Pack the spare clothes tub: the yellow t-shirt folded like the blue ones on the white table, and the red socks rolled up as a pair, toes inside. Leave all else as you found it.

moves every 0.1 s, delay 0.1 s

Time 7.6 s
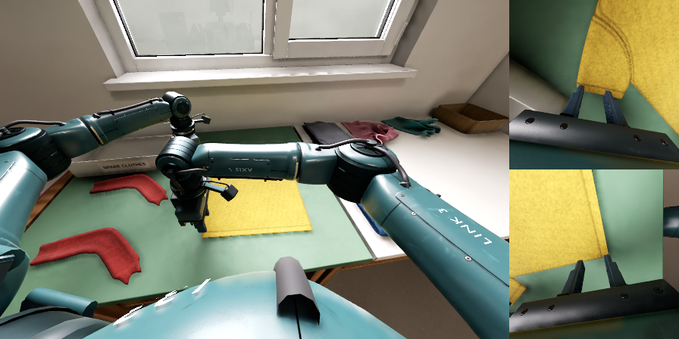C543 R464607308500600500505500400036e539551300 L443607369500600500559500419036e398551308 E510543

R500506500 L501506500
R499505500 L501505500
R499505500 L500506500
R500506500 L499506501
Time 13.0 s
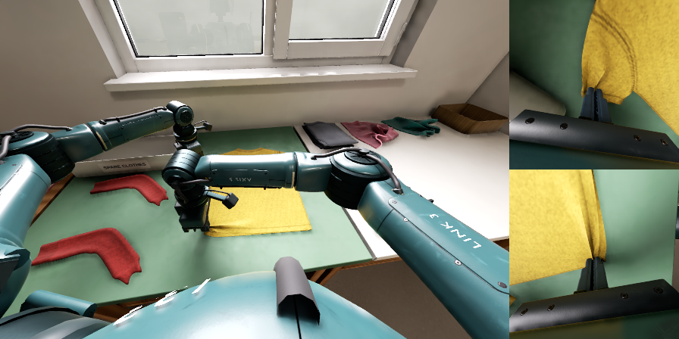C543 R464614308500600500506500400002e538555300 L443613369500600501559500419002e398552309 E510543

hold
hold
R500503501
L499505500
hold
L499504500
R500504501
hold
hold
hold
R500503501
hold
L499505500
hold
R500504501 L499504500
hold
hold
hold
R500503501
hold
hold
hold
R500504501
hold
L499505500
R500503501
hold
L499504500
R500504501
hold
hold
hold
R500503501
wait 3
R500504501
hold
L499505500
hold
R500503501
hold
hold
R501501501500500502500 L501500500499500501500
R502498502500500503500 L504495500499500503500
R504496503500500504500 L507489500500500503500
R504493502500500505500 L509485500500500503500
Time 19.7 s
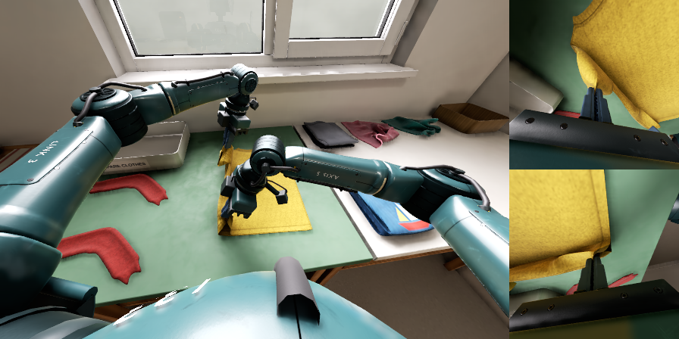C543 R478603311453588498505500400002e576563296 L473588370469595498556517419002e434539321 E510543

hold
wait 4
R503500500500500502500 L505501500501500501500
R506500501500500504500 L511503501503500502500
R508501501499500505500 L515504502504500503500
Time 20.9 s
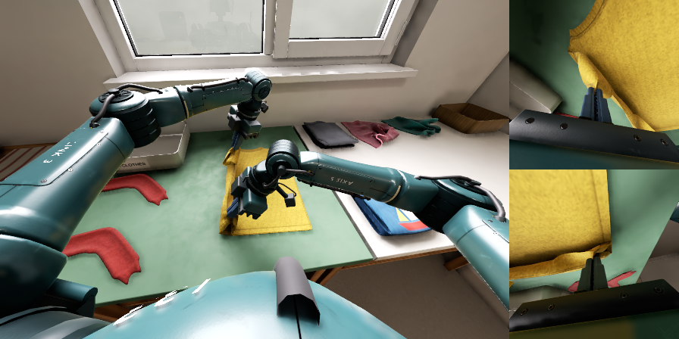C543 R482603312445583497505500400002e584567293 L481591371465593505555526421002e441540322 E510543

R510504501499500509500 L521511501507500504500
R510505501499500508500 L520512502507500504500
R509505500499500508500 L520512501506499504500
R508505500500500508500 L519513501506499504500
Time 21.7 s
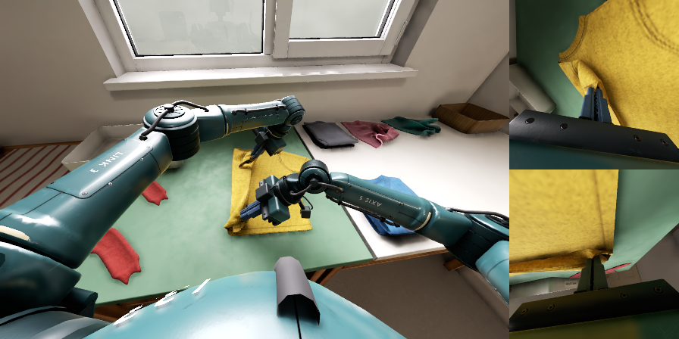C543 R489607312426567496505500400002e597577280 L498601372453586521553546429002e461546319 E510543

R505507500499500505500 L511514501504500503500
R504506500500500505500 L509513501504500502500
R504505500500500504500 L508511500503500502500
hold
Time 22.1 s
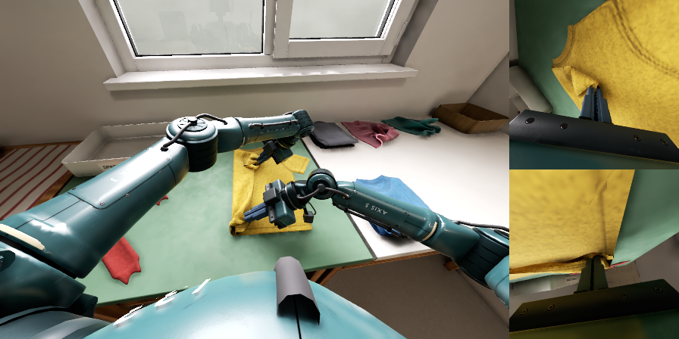C543 R492610312420560496505500400002e599581276 L503608373449582526551553432002e469550317 E510543

R501501500 L501502500
hold
hold
hold
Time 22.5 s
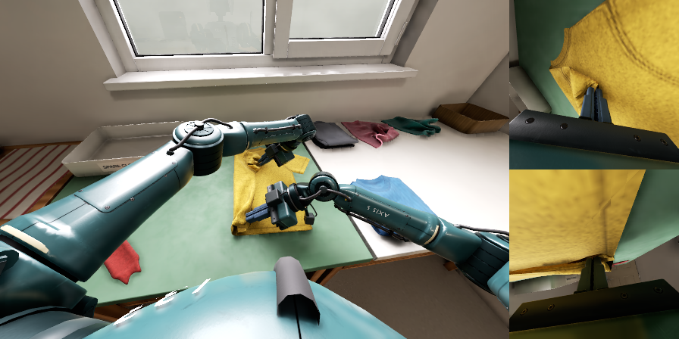C543 R492610312419559496505500400002e600582275 L504609373449581527550554433002e471552316 E510543

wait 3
R500500500500500500506 L500500500500499500506
hold
R500500500500500500508 L501500500500500500507
hold
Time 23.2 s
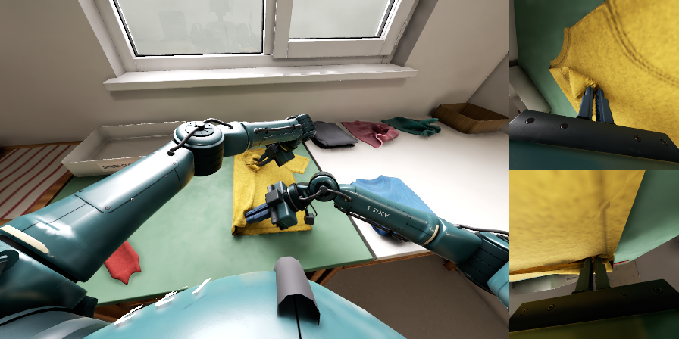C543 R492610312419559496505500400012e600582275 L504609373448581526551554433012e471552316 E510543

R500500500500500500505 L500500500500500500505
R500499500
R500499500500500500504 L500499500500500500504
R501499500 L501499500
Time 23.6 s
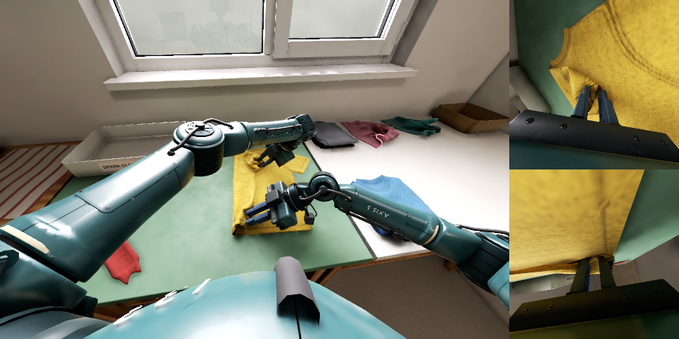C543 R492610312419559496505500400021e600582275 L504609373448581526551554433021e471552315 E510543

R501499500500500500503 L501499500500500500503
R502499500 L503499500501500499500
R504499501500500499500 L504498499502500498503
R507498501500500497500 L507497498502500497500
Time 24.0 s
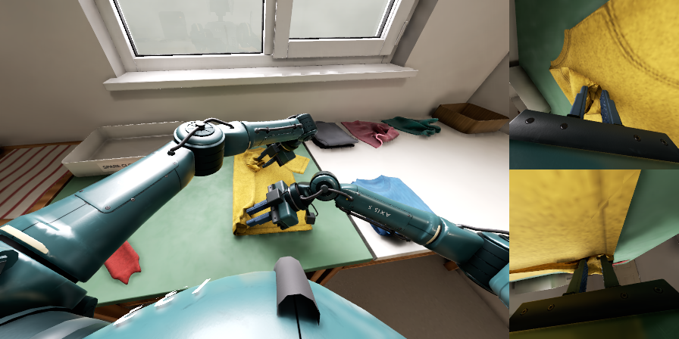C543 R493610313420559496505500400024e600581274 L505608372450582528552554434027e471551316 E510543

R509497500500500497505 L511496497502500496500e499493500
R511496500500500497500 L512495496502500495500
R513495501500500497500 L512494495502500496504
R513495501500500496500 L508493495502500495500
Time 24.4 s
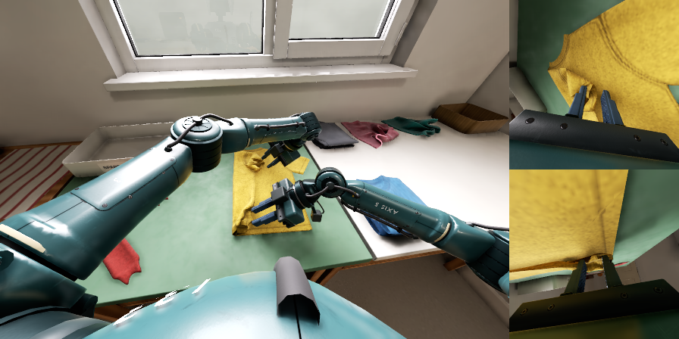C543 R498608313423563496505500400029e603578274 L510606371455584530555553435031e471549316 E510543

R513494500501500494503 L505493494501500494500
R514492501501500491500 L502491494500500493500
R515491501500500489500 L502490493499500492503
R515489501500500489500 L501487492499500492500
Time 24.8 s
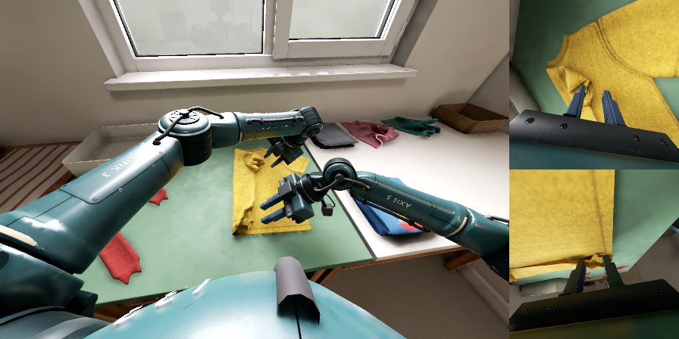C543 R503605313430571496505500400032e605574275 L511603368462587531559549436034e466547318 E510543

R516487501501500489503 L500486491499500492500
R517484501501500489500 L501485490498501492500
R518483501500500489500 L501484490498501492500
R519481501500500489500 L501482489499500492500
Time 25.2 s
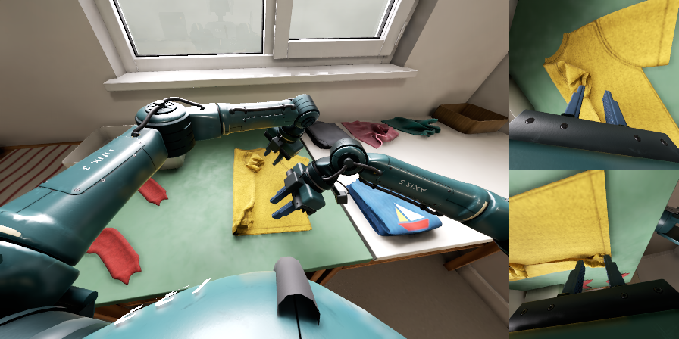C543 R511599314442582497505500400035e606566277 L512597364474592530564540434034e457544320 E510543

R519481501500500489500 L501481489499500492500
R513487500500500493500 L501487492499500494500
R505495500500500497500 L500495497
hold
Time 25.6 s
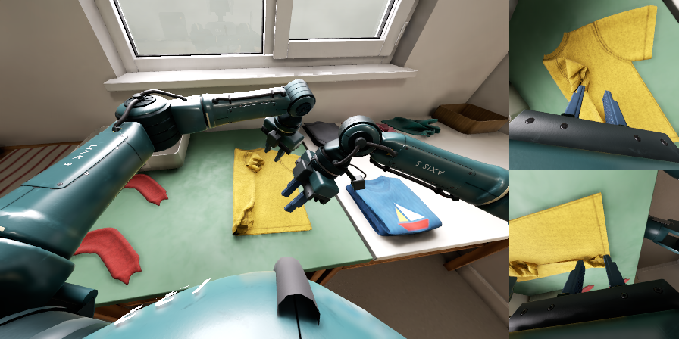C543 R517593314453588497505500400035e608559279 L512590361483594529567532434034e450542322 E510543

hold
hold
hold
L500501500
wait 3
R481500497500499500496 L488501499500502501494e488497501
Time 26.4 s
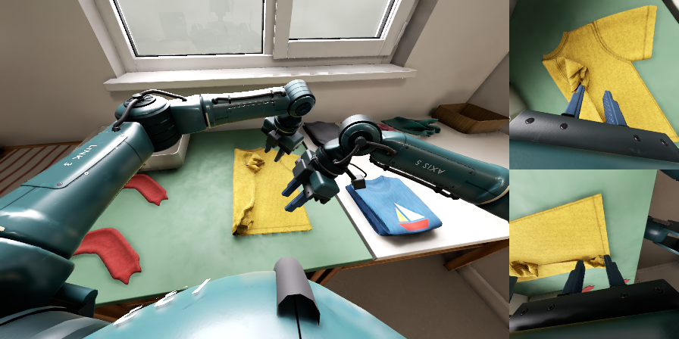C543 R517593314453588497505500400035e607558279 L512591361483594529567532434034e450542321 E510543

R462501495500499499492 L476501499500505502487e474496501
R455501494 L470501500500506501500
R460501495500500499497 L472503500500507501494
R464501495501501499500 L475503500500507502500
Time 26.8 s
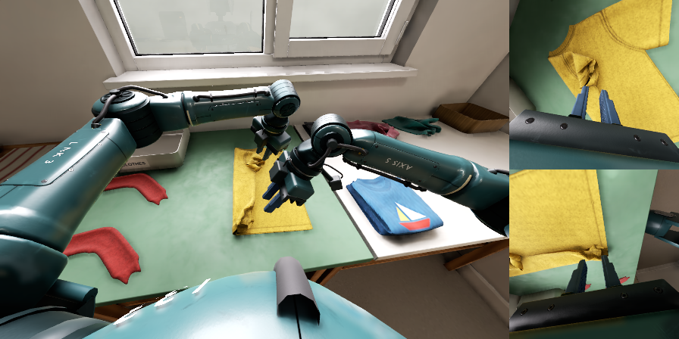C543 R503593312455589497506500400024e598558287 L502590360483594530562534429017e441540322 E510543

R466503495501500498500 L476504500500506502497
R469503496 L479505500500506502500
R473503497500500499500 L481506500500506502500
R477504498 L482506500500505502500
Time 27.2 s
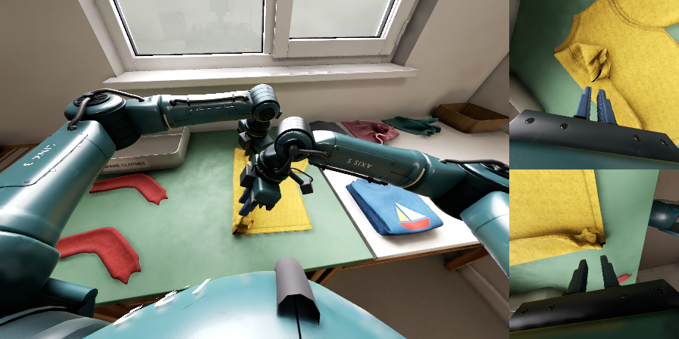C543 R488594310457590497506500400024e586558294 L492592360484593532554536424012e430541321 E510543

R480506499500500499497 L483507500500504501500
R482511499 L485512500
R483516499 L486517499
R485519499 L487521499
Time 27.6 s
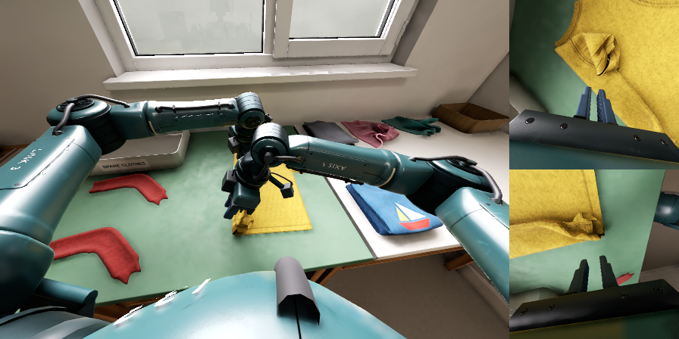C543 R480598309458591497506500400021e577558297 L485597360484593533550536421012e423543320 E510543

R487520499 L488522500e490505497
R491518499 L492518501e494504498
R496514500 L496514501
R503510500 L502511502
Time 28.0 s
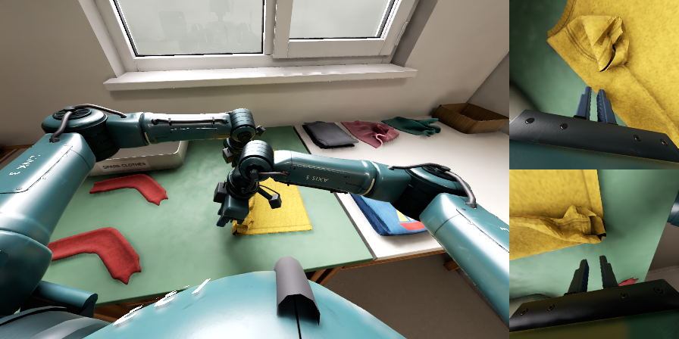C543 R475606309458591497506500400021e572563298 L481606361484593533550536421012e419546318 E510543

R508507501 L507508504
R512505501 L511506506
R513504500 L512504507
R512503500 L512502507
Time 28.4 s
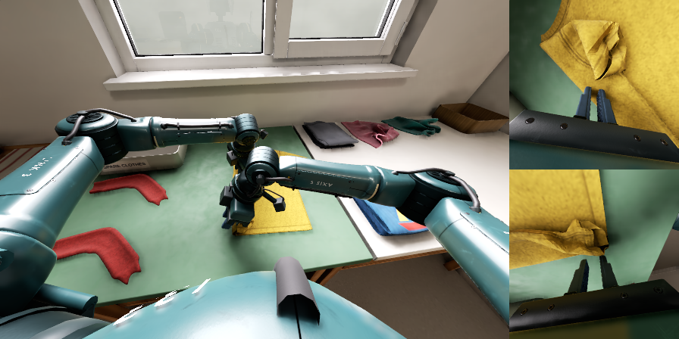C543 R479609309458591498506500400021e575564296 L484609363484593533550536421012e422549319 E510543

R511502501 L512501506
R510501500 L512501506
R510501500 L512501507
R510501500 L512500507
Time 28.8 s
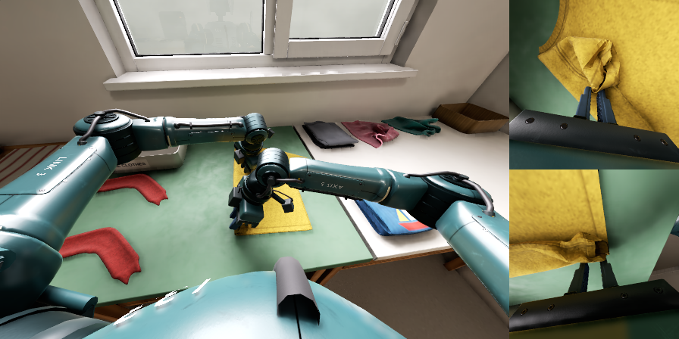C543 R483610309458591498506500400021e579565295 L489610365484593533550536421012e428550320 E510543

R510501500 L512500507
R509501500 L512500507
R509501500 L512500507
R509501500 L513500507
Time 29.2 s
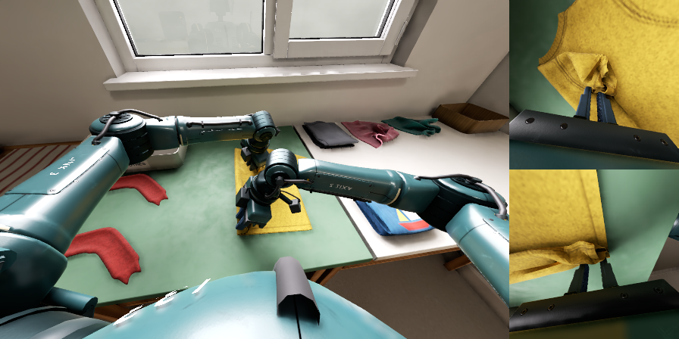C543 R487610309458591498506500400021e583565293 L495610368484593533550536421012e434550321 E510543

R509501500 L513501508
R509501500 L513501508
R509500500 L514500508
R509500500 L515500509
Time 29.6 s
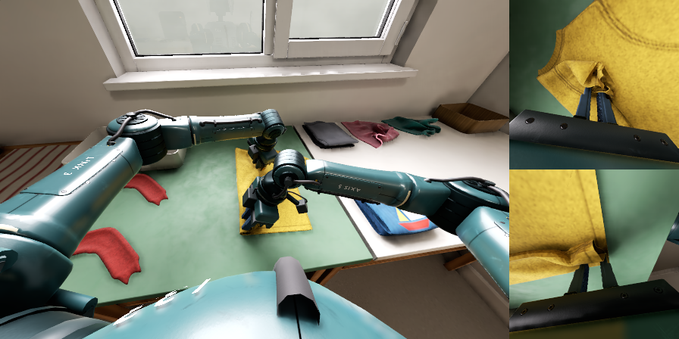C543 R491611309458591498506500400021e587565292 L500610372484593532550536421012e441551322 E510543

R508501500 L515501510
R508501500 L514501510
R508501500 L514500509
R509500500 L514500508
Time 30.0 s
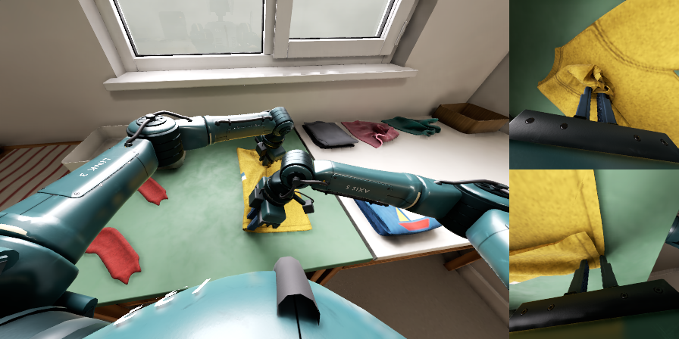C543 R495611309458591498506500400021e590565290 L507610376484593532550536421012e449551321 E510543

R509500500 L514500508
R509501500 L513500506501500500500
R509500500 L512500504
R510498501 L511498503
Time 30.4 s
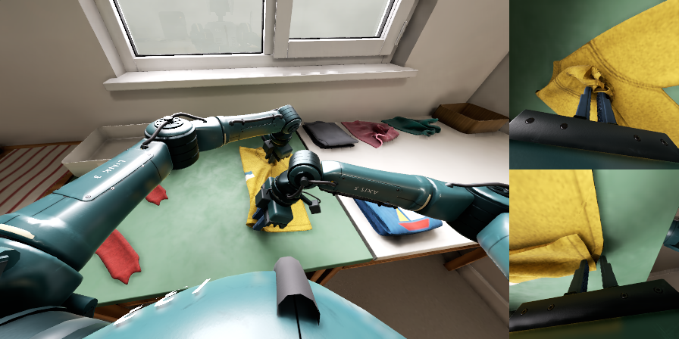C543 R499611309458591497506500400021e593565288 L513610378484593533550536421012e458552320 E510543

R511496501e509493496 L510495502
R511492500 L509491501
R511487500 L508486500
R512484501 L507483499
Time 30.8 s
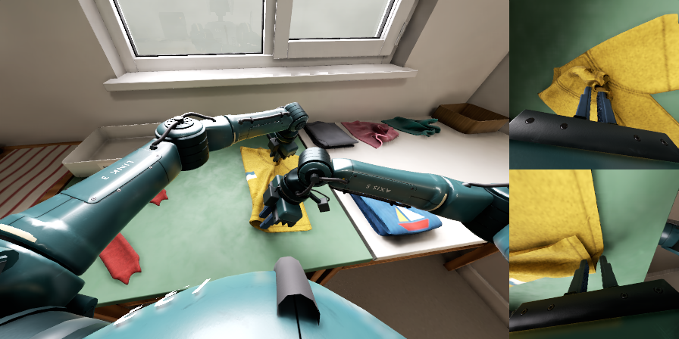C543 R503609309458590497506500400021e597563286 L517608379484593533550536421012e463551318 E510543

R511483501 L506483499
R507489500 L504489499
L501496500
hold
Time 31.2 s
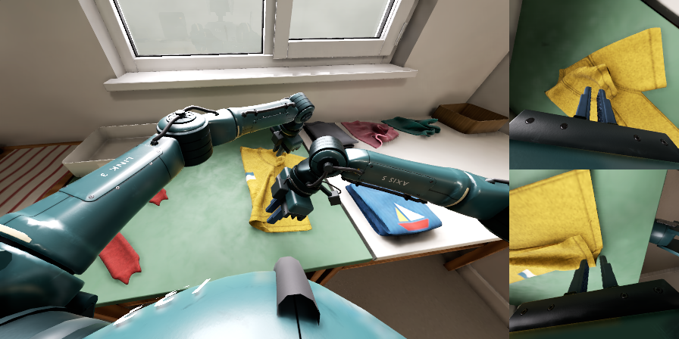C543 R507603310458591498506500400021e600560285 L519602379484593533550537421012e466548318 E510543

hold
hold
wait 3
R508497501501497498500 L492498498499499499500
R517493501502495496503 L485495496499497497503e475493507
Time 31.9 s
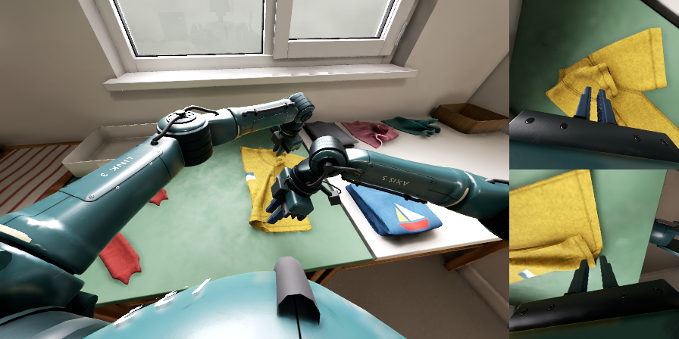C543 R507603310458591497506500400021e600560285 L519602379484593533550536421012e466548318 E510543

R521491502503494495500 L481492495499496496500e471492508
R523492502503493494500 L480492494498496496500
R524492502503491493500 L478492493498496496500
R525491503503491493500 L477492492498495496505
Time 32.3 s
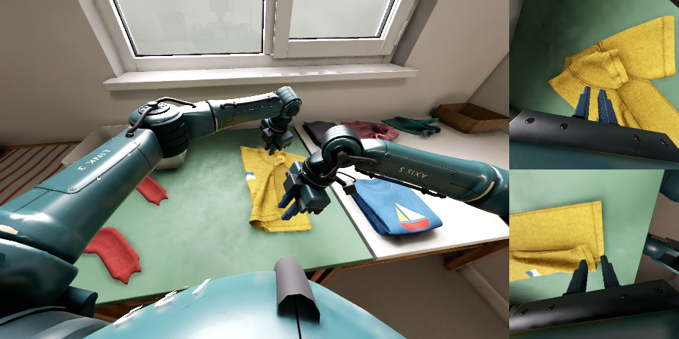C543 R517599310465594497517503401024e604556283 L510598376488595530556532424015e454545321 E510543

R526490503503491493500 L477491491498495495500
R527490504503490492500 L477491491498495495500
R527491505504489492500 L476491490498494495500
R528491506504489492503 L476491488497494495504
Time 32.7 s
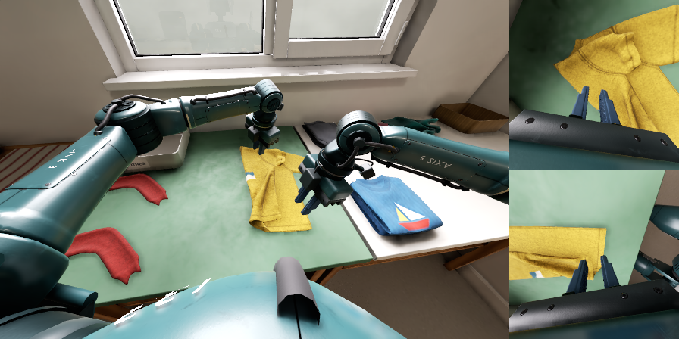C543 R528595312476597498532506405024e608551280 L500594373492596527564526428020e439545322 E510543

R527490506504489491500 L477492487497494494500
R526490506504488490500 L478492486497493494500
R524492507505488490500 L480493485497493494500
R522493508505488490504 L482494483497493494504
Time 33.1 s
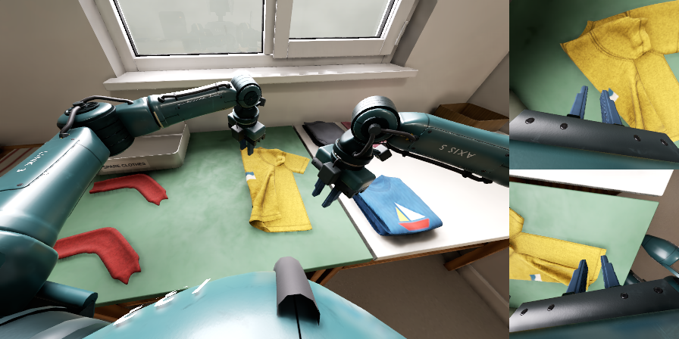C543 R541590315491600502551506414027e611545278 L489590366499597523574516434024e422545320 E510543

R519493508505487490500 L484494483497493493500
R516494508505486489500 L486495482497492493500
R511496509505486489500 L491496482497492493500e479499492
R507497510505486490500 L495498481497492493500
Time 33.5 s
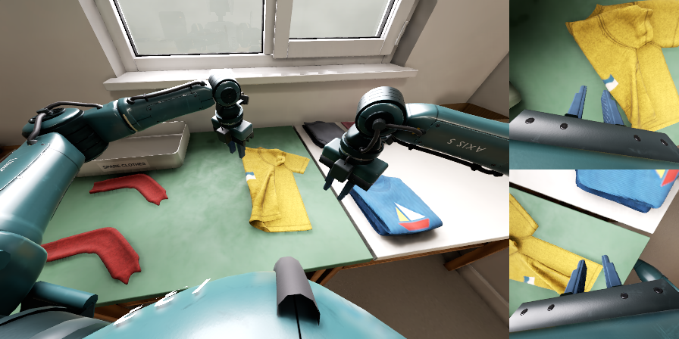C543 R548588318504600508566504425029e611543277 L483588359506598519581506442028e414546317 E510543

R503499512505486492500 L498499480498490495500
R500500515505486495503 L501500477498489498504
R498501521505486497500e496496504 L503501473498488500500
R497501526504486497500 L505502469498487501500
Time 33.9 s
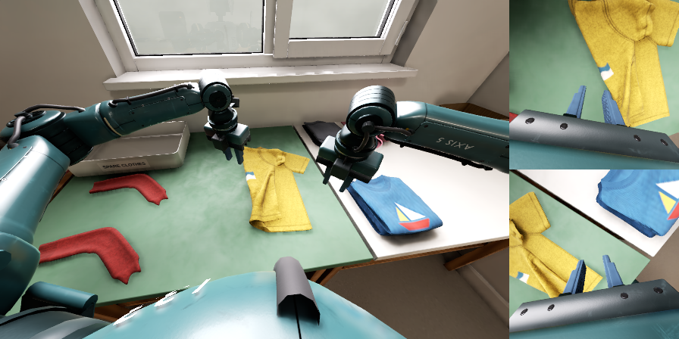C543 R549588324511598517581501441032e609541280 L483588350510598518589500455032e408546314 E510543

R496501532504486498500 L506503467498486501500
R495501536505486498500 L507503465498486500500
R494502537505486498500 L508503465498486500500
R493502538505486498500 L509503466498487500500
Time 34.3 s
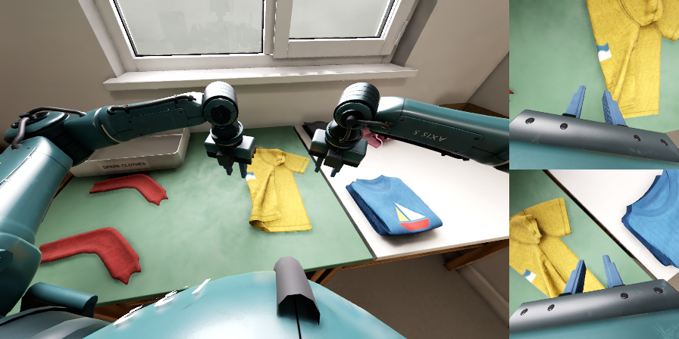C543 R547588339510596526591502459032e605540283 L485589335505598517597499474032e408547314 E510543

R494503538505486498500 L509503469498487501500
R493503537504486498500 L509504472498487501500
R492502534504487498500 L509504476498487500500
R492502531504487499500 L509504481498488500500
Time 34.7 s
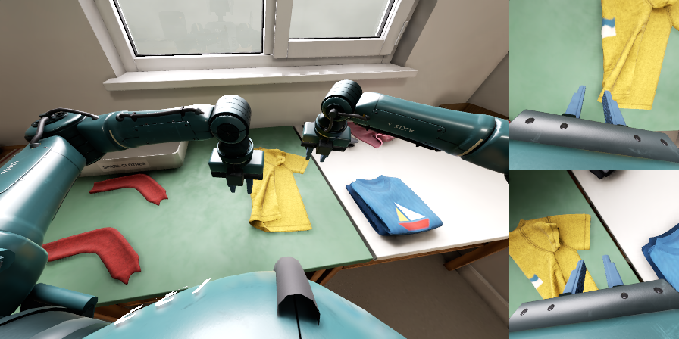C543 R544589355506594533598501479032e599541288 L489591322501599516600500493032e413548317 E510543

R492503527504489499500 L510503486498491500500
R491503524503492499500 L511504490499495500500
R488503521503495500500 L512504493
R486504519502496500500 L514504494e516498504
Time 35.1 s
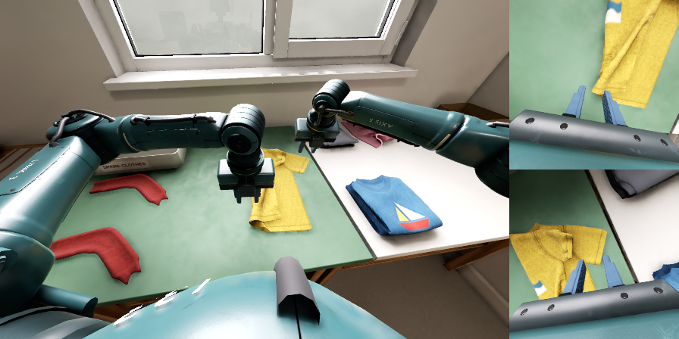C543 R540591366502593538600500494032e592542292 L494592316500599514600500505032e419549318 E510543

R485505517502496500500 L515504495
R484505516502496500500 L516505496500500500500
R483505514501497500500 L516505497
R483504513501497500500 L516504497
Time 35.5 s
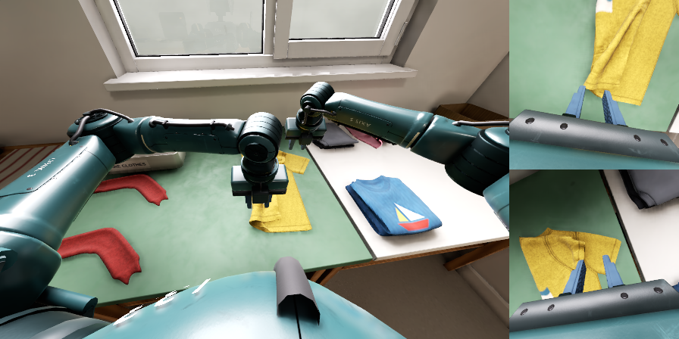C543 R533593374500592540600500500032e585544296 L500595314499599514600500505032e426549320 E510543

R483504512502497500500 L515504498
R484504511502497500500 L515504499
R485504510501498500500 L514504500
R487503508501498500500 L512503500
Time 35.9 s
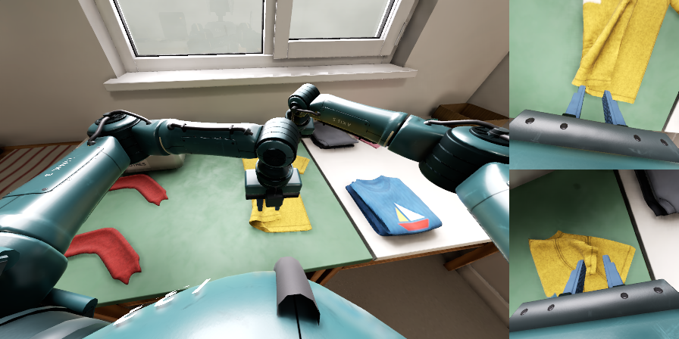C543 R526595379498591542600500504032e577545299 L507596313499599514600500505032e433550321 E510543

R492502504 L507502500
hold
hold
hold
hold
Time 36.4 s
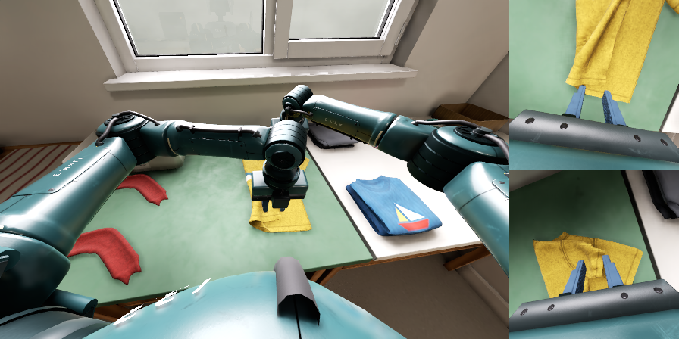C543 R523596381498591542600500505032e573546300 L509597313500599514600500505032e436551321 E510543

hold
L500499500
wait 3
R501500500
R503500500 B500499502
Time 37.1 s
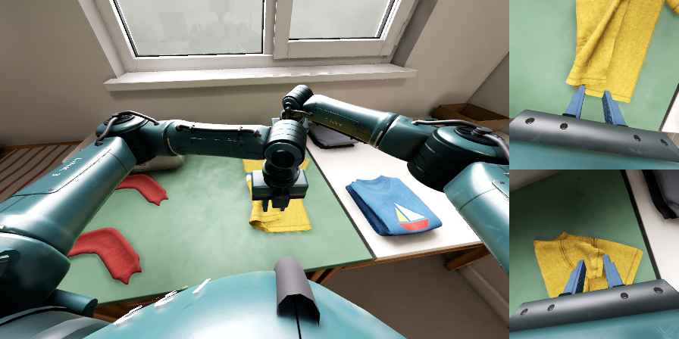C543 R523596380498591542600500505032e573546300 L509597313500599514600500505032e436551321 E510543

R504500499500501500500 L502500500500501500500 B500499504
R506500499 L503500499 B500499507
R508500499500502500500 L504500499500502500500 B500499509
R510500498500502500500 L505500499500502500500 B500498510
